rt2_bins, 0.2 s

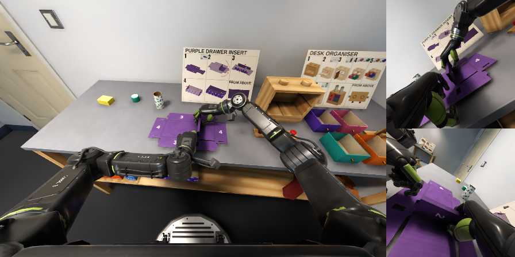R 570 -40 13, -2 33 -95, 31 90 30, 1, tips 15 50 120, 21 64 125, 4 68 124, -13 61 121, -28 65 109. L 427 3 19, 36 -5 -93, -93 10 -37, 22, tips 16 -21 106, 17 -72 107, 6 -43 74, -10 -40 67, -21 -39 60. Base. Head 0 48. Camera 101 0 499, 67 0 -74, 0 -100 0

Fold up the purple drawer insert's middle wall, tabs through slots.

0 128 128 130 129 137 128 255 128 129 127 128 128 128 128 128 128 128 128 128 128 128 128 136 129 125 128 128 128 197 128 128 128 128 128 128 128 128 128 128 128 128 128 128 128 128 128 128 128 128
